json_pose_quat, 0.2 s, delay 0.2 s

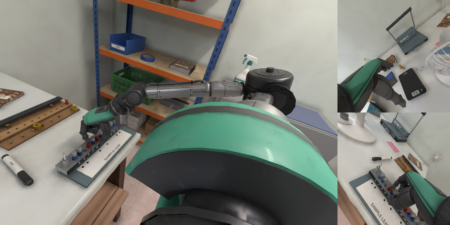R 397 -392 817, 5 2 -100, 94 34 5, 16, tips 15 26 124, 15 70 126, 6 44 74, -10 40 66, -22 39 60. L 516 241 1132, 0 0 -100, -100 0 0, 96, tips 15 12 123, 21 -106 124, 4 -106 125, -13 -107 122, -28 -104 102. Base. Head -72 30. Camera 130 -86 1224, 15 -82 -55, -93 -31 22
{"right": {"position": [0.397, -0.392, 0.817], "rotation": [0.012, 0.574, 0.818, 0.023], "gripper": 0.016, "thumb": [0.015, 0.026, 0.124], "index": [0.015, 0.070, 0.126], "middle": [0.006, 0.044, 0.074], "ring": [-0.010, 0.040, 0.066], "little": [-0.022, 0.039, 0.060]}, "left": {"position": [0.516, 0.241, 1.132], "rotation": [0.001, -0.707, 0.707, -0.001], "gripper": 0.096, "thumb": [0.015, 0.012, 0.123], "index": [0.021, -0.106, 0.124], "middle": [0.004, -0.106, 0.125], "ring": [-0.013, -0.107, 0.122], "little": [-0.028, -0.104, 0.102]}, "base": [0.000, 0.000, 0.000], "head": [-1.255, 0.524]}

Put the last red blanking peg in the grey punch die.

{"right": {"position": [0.441, -0.416, 0.841], "rotation": [0.012, 0.601, 0.799, 0.021], "gripper": 0.015, "index": [0.015, 0.068, 0.125], "little": [-0.021, 0.039, 0.060]}, "left": {"position": [0.516, 0.242, 1.132]}, "head": [-1.254, 0.524]}
